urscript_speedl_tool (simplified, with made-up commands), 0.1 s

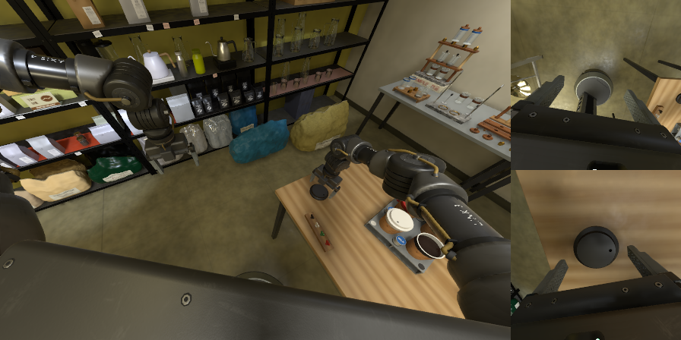R 328 727 443, 0 100 0, 61 0 -79, 110. L -265 463 371, 0 100 0, 95 0 30, 110. Base. Camera 775, 0 80 61, 100 0 0

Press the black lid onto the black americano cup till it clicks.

right: speedl(in_tool([0.000, 0.000, 0.000, 0.00, 0.00, 0.00]), a=5)
right: rq_move(0)
left: speedl(in_tool([0.000, 0.000, 0.000, 0.00, 0.00, 0.00]), a=5)
left: rq_move(0)
set_base([0.000, 0.000, 0.00])
